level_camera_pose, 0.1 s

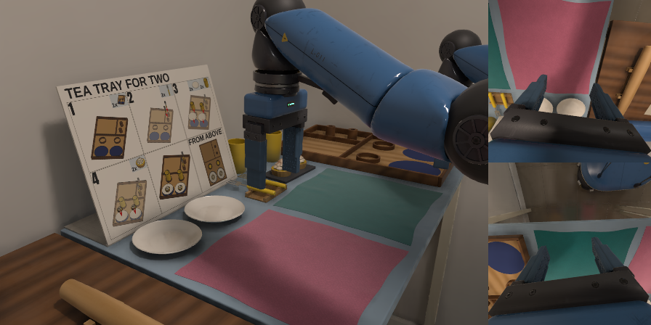R 426 288 864, 0 100 0, -43 0 -90, 77. L 47 228 609, 0 100 0, -65 0 -76, 78. Base. Camera 411, 0 33 94, 100 0 0
R606572466500600500457500410077 L512557402500600500435500424078 B500500500

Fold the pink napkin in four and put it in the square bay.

R595574461499600501482501402042 L511562399500600500417500444042
